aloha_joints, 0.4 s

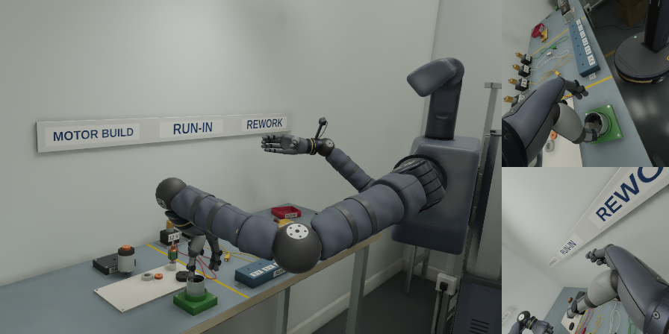R joints 32 36 -5 102 -87 47 -131, 596 -187 1144, 9 100 -1, 99 -9 9, 96, tips 15 -12 123, 21 106 124, 4 106 125, -13 107 122, -28 104 102. L joints 56 58 -43 73 99 -102 -81, 502 409 905, -7 12 -99, 7 99 11, 70, tips 15 -6 124, 24 -90 125, 6 -92 125, -10 -40 66, -22 -39 60. Torso joints 654. Base. Camera -36 1206 1374, 46 -86 -21, -88 -48 6
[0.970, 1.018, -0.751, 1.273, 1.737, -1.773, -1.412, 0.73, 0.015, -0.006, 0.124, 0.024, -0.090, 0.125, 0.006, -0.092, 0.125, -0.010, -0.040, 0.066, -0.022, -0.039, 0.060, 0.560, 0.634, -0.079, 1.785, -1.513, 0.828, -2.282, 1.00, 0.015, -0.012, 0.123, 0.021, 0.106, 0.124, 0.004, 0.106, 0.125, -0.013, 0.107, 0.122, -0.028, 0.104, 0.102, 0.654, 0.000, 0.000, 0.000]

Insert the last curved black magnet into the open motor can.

[0.970, 1.018, -0.751, 1.273, 1.736, -1.773, -1.412, 0.56, 0.015, -0.015, 0.124, 0.024, -0.081, 0.125, 0.006, -0.083, 0.126, -0.010, -0.040, 0.066, -0.021, -0.039, 0.059, 0.561, 0.634, -0.079, 1.785, -1.513, 0.828, -2.282, 1.00, 0.015, -0.012, 0.123, 0.021, 0.106, 0.124, 0.004, 0.106, 0.125, -0.013, 0.107, 0.122, -0.028, 0.104, 0.102, 0.654, 0.000, 0.000, 0.000]
